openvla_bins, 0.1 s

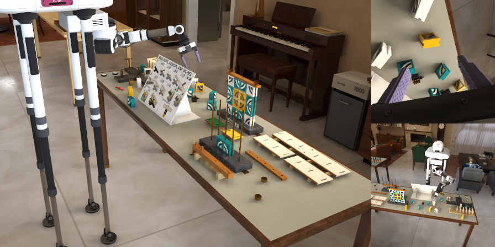R 43 -385 2452, 36 90 26, 89 -41 18, 81. Base. Camera 883, 2 -90 -43

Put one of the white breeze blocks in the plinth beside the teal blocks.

123 130 144 117 106 122 188 128 128 128
